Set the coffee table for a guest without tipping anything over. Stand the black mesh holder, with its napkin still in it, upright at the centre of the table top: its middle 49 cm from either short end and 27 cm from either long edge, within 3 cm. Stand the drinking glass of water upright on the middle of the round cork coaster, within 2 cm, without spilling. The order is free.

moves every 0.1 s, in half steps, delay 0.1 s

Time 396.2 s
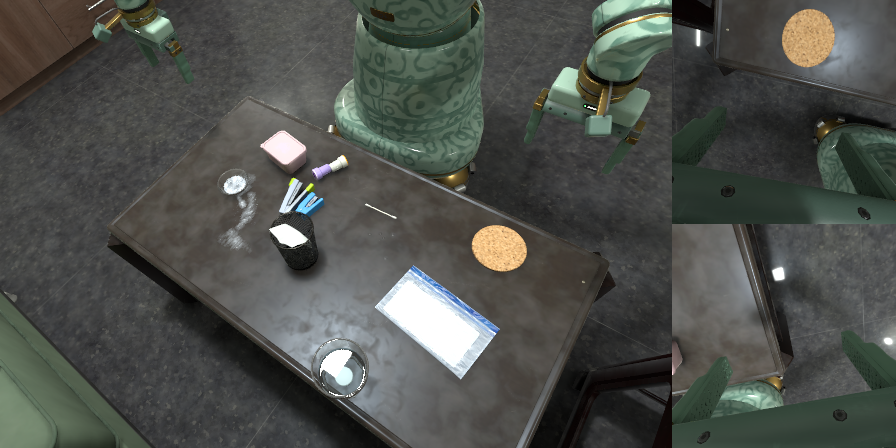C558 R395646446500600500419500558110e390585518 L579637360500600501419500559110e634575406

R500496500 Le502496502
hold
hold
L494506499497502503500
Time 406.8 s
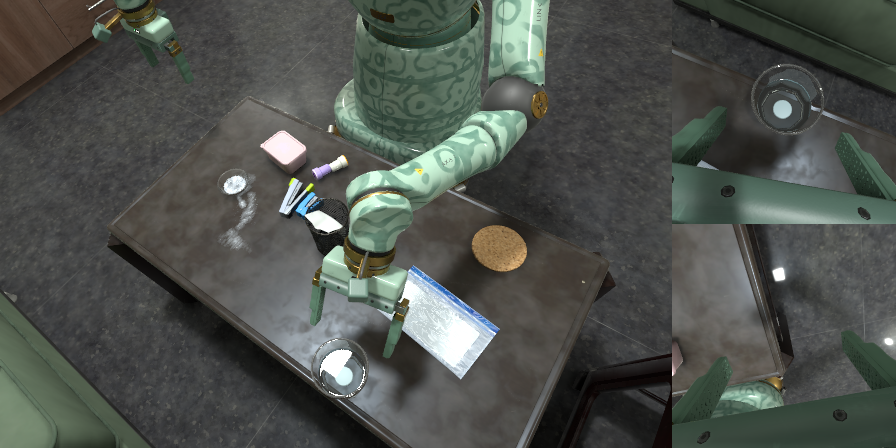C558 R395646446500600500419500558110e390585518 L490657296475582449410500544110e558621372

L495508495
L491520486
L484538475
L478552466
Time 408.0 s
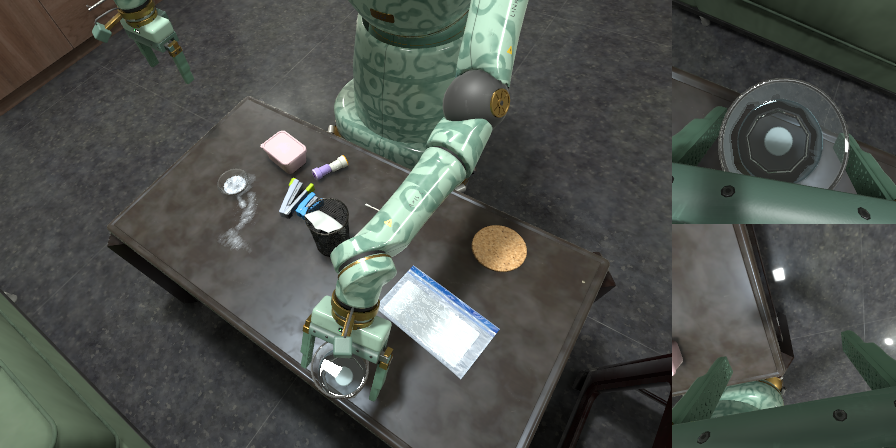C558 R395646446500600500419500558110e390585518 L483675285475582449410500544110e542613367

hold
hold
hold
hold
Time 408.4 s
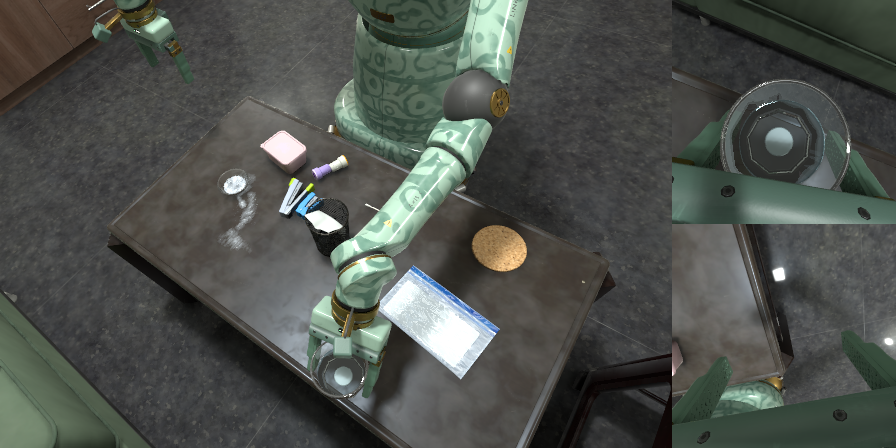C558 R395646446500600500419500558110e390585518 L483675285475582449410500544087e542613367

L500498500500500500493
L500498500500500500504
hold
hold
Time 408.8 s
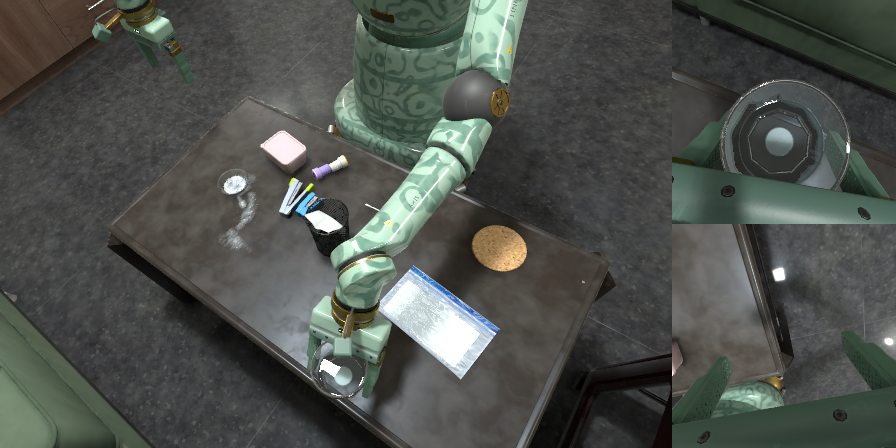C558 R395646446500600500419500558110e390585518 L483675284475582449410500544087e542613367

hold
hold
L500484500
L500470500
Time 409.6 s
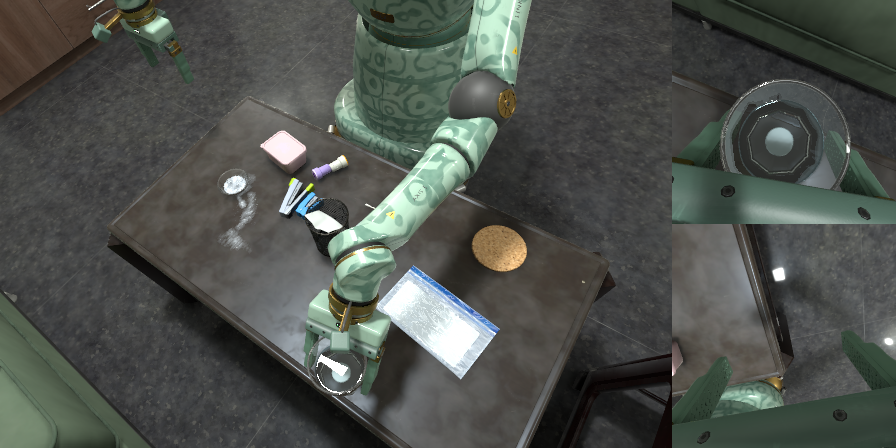C558 R395646446500600500419500558110e390585518 L483668285475582449410500544087e544614367

hold
L507496505
L515494513
L530494524
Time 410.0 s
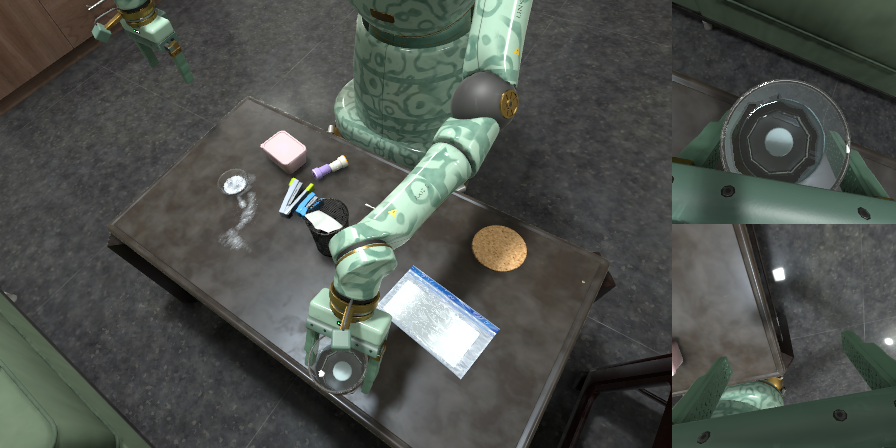C558 R395646446500600500419500558110e390585518 L484668285475582449410500544087e545614367

L544496533e566528518
L560498548e586532526
L573498557e598532533
L583496565
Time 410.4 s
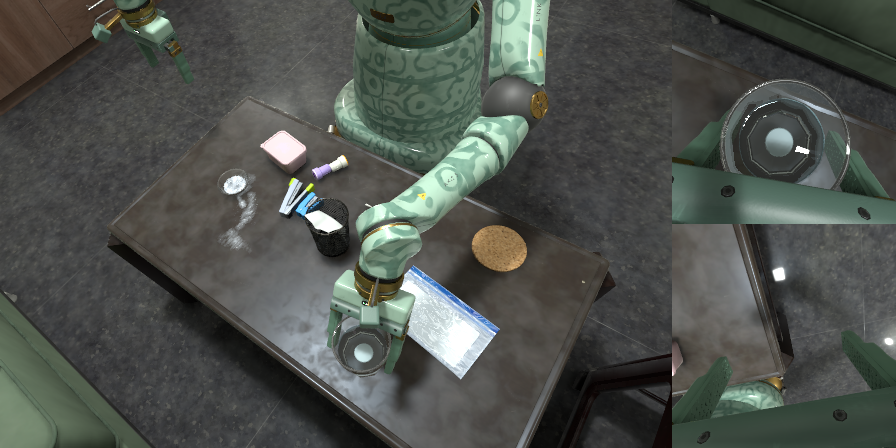C558 R395646446500600500419500558110e390585518 L494668293475582449410500544087e558620371

L589496568
L590496570
L590498570
L590498570
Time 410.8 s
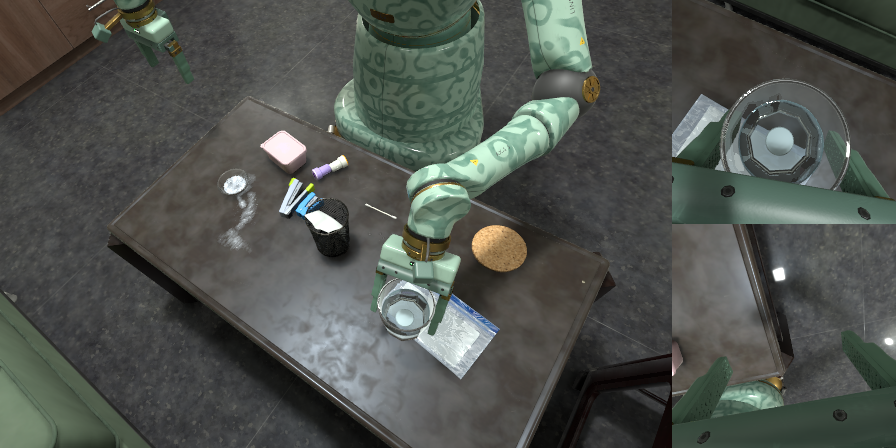C558 R395646446500600500419500558110e390585518 L513668308475582449410500544087e580624380

L592498569
L592496569
L590498570498500500500
L590498570
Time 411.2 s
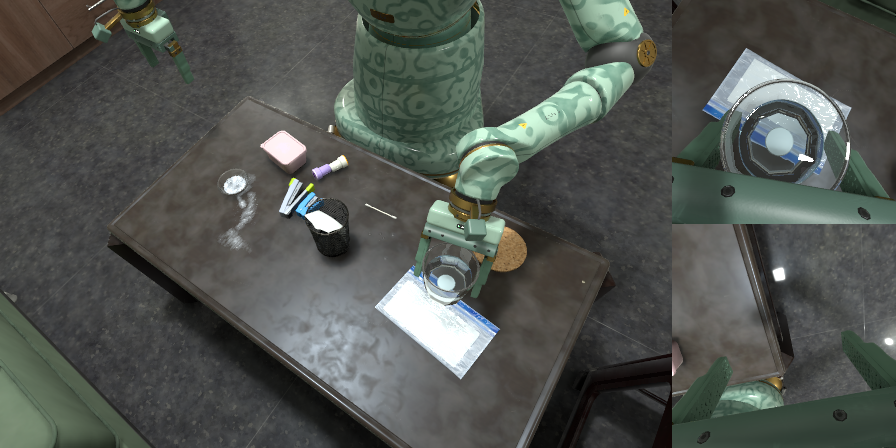C558 R395646446500600500419500558110e390585518 L532668322475582449410500544087e602619391

L589498568
L584496563
L575498559
L562502547
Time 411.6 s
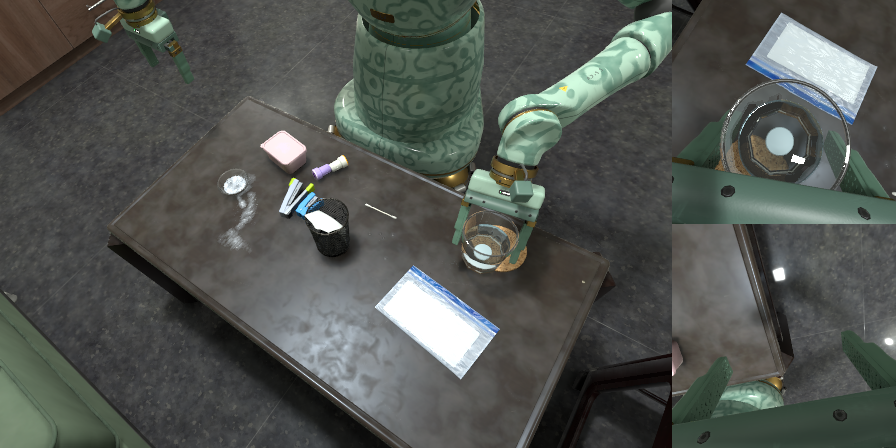C558 R395646446500600500419500558110e390585518 L550667336474582448410500544087e620608404

L547506536
L530510522
L515512511
hold
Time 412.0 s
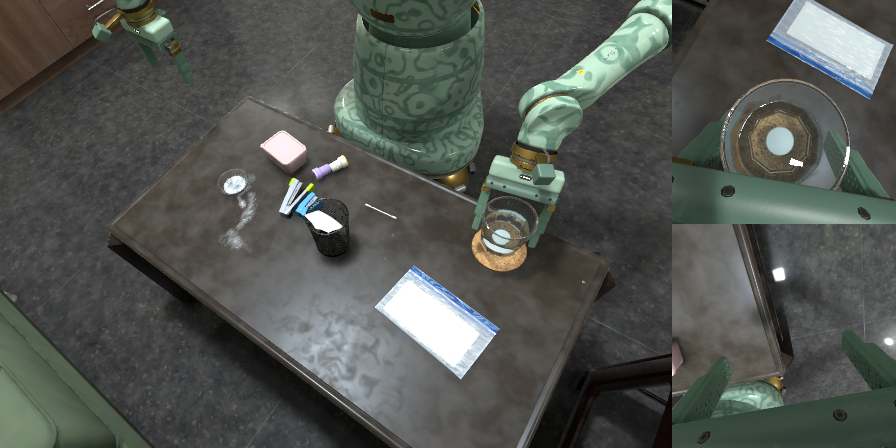C558 R395646446500600500419500558110e390585518 L558670343475582448410500543087e626602413

hold
L500496500500502500500
hold
L500498502500500500500
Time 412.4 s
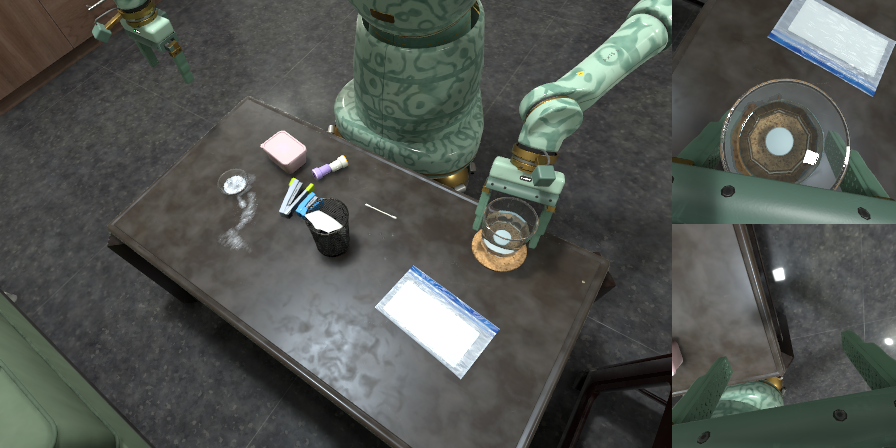C558 R395646446500600500419500558110e390585518 L558670343475582449410500544087e626602413

L500500502
L500506500
L500512498
L500516500
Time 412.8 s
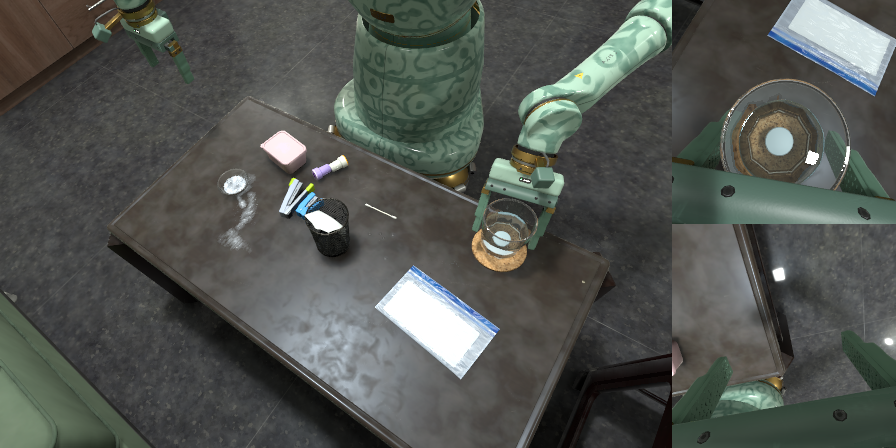C558 R395646446500600500419500558110e390585518 L558672343475582449410500544087e626602413

L500514502
L500508502e499500494
L500504502500500500523e501496494
Le500500498
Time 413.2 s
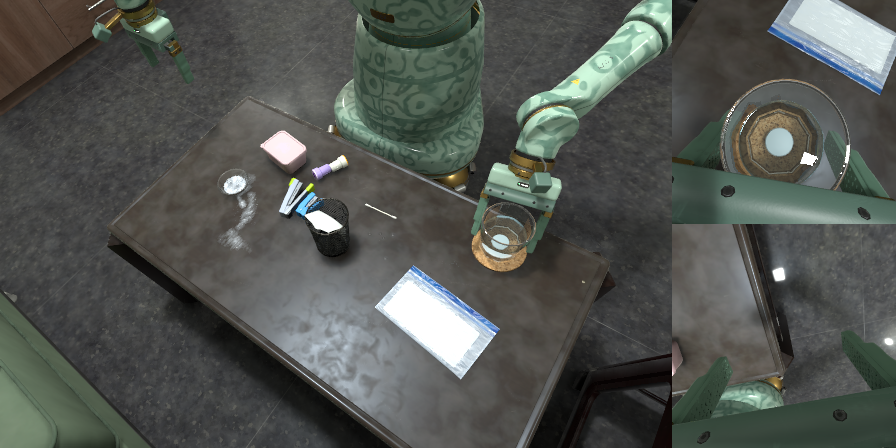C558 R395646446500600500419500558110e390585518 L558674342475582448410500544092e625604413

L500500500
hold
hold
hold
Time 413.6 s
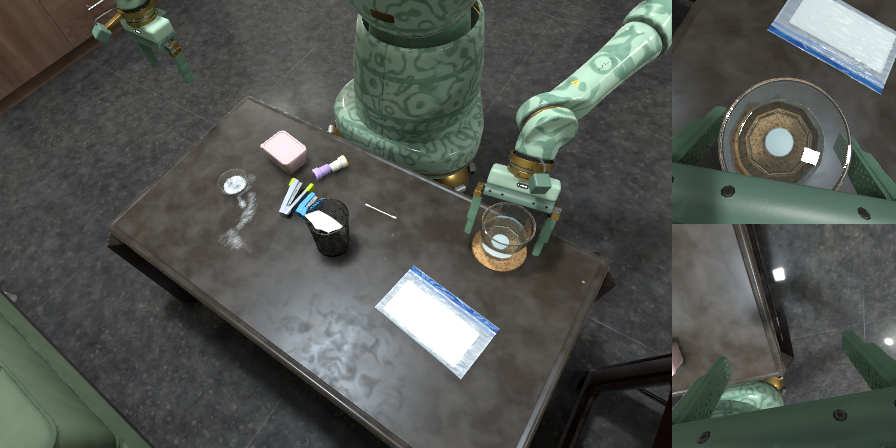C558 R395646446500600500419500558110e390586518 L558675342475582448410500544110e625604413

L503486505
L504468509
L508440517
L511420522
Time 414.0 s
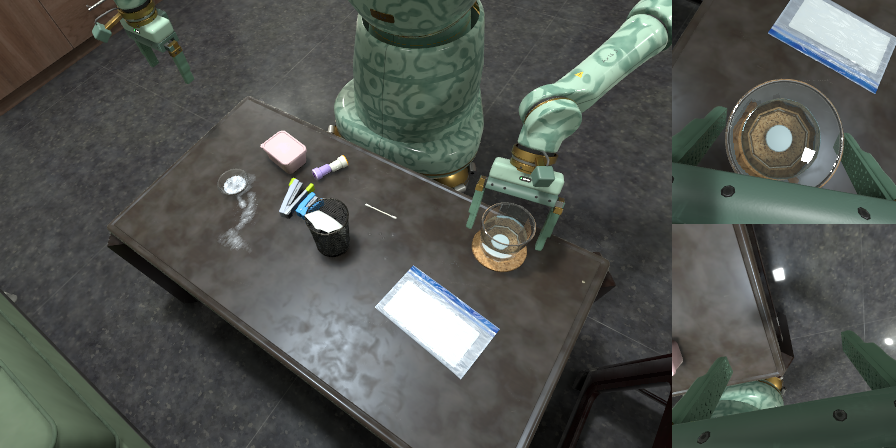C558 R395646446500600500419500558110e390585518 L559668344475582448410500544110e628599414

L512408526
L512412524
L508432519
L505456511
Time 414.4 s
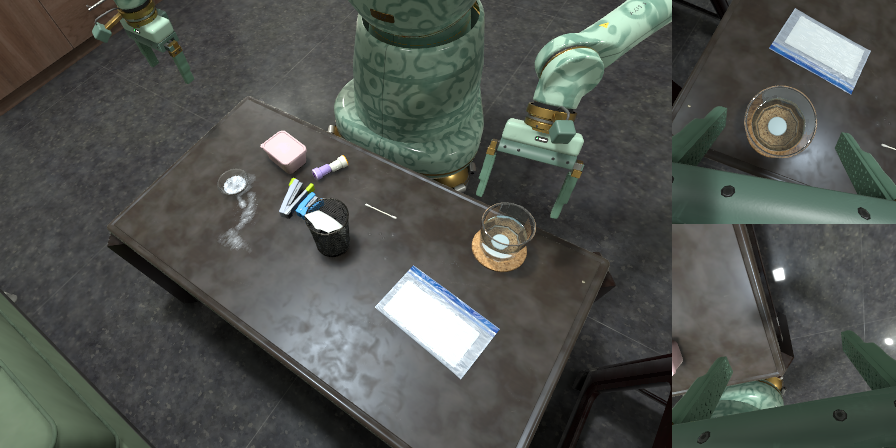C558 R395646446500600500419500558110e390585518 L561651349475582449410500544110e633589418

L503478505
hold
hold
L500498500
hold
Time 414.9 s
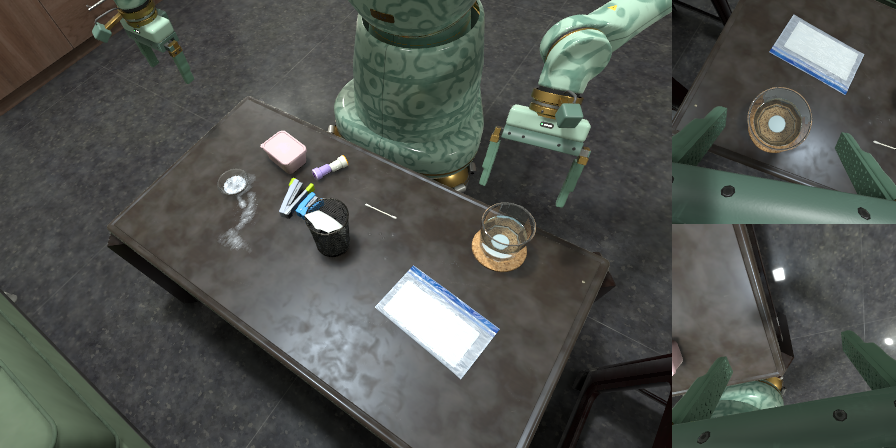C558 R395646446500600500419500558110e390585518 L562648350475582448410500544110e633588419

hold
hold
hold
hold
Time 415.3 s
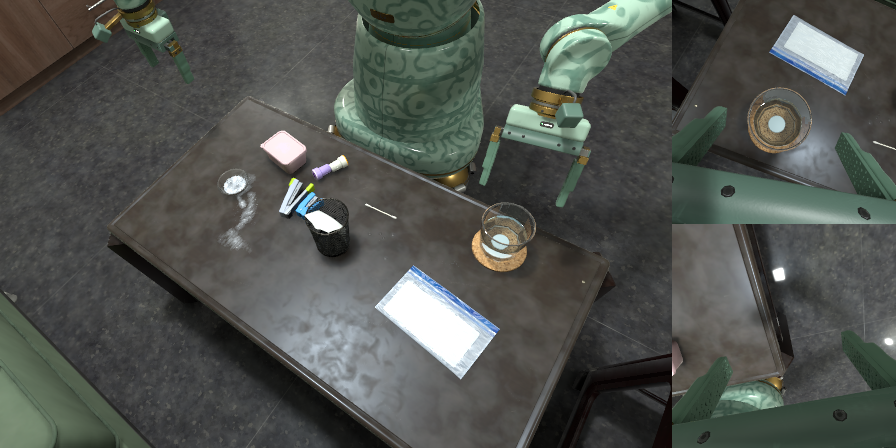C558 R395646446500600500419500558110e390585518 L562648350475582448410500544110e634588419

hold
hold
hold
hold
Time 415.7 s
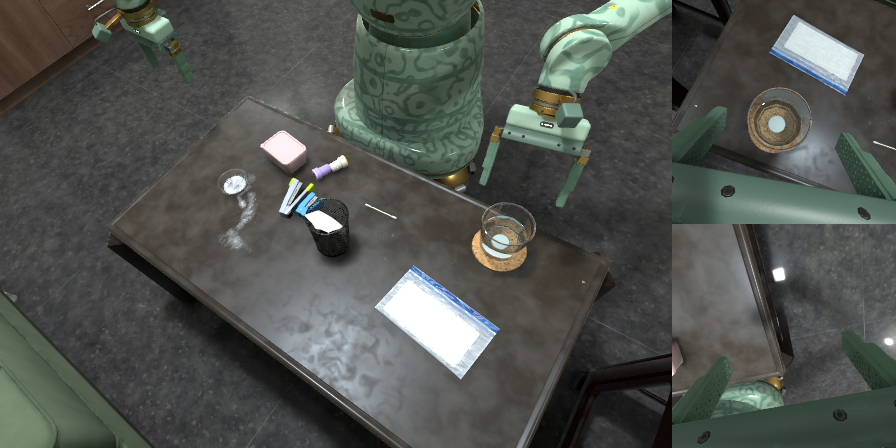C558 R395646446500600500419500558110e390585518 L562648350475582448410500544110e634588419

done
